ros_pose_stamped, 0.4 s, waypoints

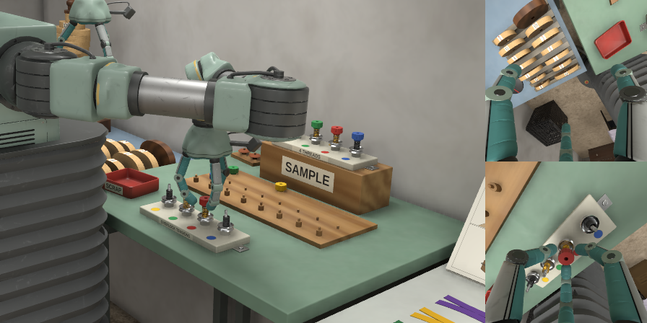R 346 -249 68, 0 -1 -100, -98 -22 0, 34, tips 0 -25 146, 21 13 147, -22 13 146. L 382 231 260, 0 0 -100, 0 -100 0, 142, tips 0 82 147, 71 -41 147, -71 -41 147. Base. Camera -494 -1268 559, 64 70 -30, 75 -66 4
right_pose: {position: {x: 0.3464, y: -0.2495, z: 0.0685}, orientation: {x: 0.780, y: -0.625, z: 0.001, w: 0.003}}
right_gripper: {position: 0.0337}
right_thumb: {thumb_x: 0.0000, thumb_y: -0.0249, thumb_z: 0.1464}
right_index: {index_x: 0.0213, index_y: 0.0126, index_z: 0.1465}
right_middle: {middle_x: -0.0215, middle_y: 0.0126, middle_z: 0.1463}
left_pose: {position: {x: 0.3819, y: 0.2310, z: 0.2602}, orientation: {x: -1.000, y: -0.001, z: 0.001, w: 0.000}}
left_gripper: {position: 0.1421}
left_thumb: {thumb_x: 0.0000, thumb_y: 0.0820, thumb_z: 0.1466}
left_index: {index_x: 0.0711, index_y: -0.0410, index_z: 0.1465}
left_middle: {middle_x: -0.0711, middle_y: -0.0410, middle_z: 0.1465}
base: {forward: 0.0000, left: 0.0000, turn_left: 0.000}

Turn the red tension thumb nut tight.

right_pose: {position: {x: 0.3465, y: -0.2491, z: 0.0692}, orientation: {x: 0.989, y: -0.146, z: 0.002, w: 0.001}}
right_gripper: {position: 0.0338}
right_thumb: {thumb_x: 0.0000, thumb_y: -0.0250, thumb_z: 0.1464}
right_index: {index_x: 0.0213, index_y: 0.0127, index_z: 0.1465}
right_middle: {middle_x: -0.0216, middle_y: 0.0127, middle_z: 0.1462}
left_pose: {position: {x: 0.3819, y: 0.2308, z: 0.2603}, orientation: {x: -1.000, y: -0.001, z: 0.001, w: 0.000}}
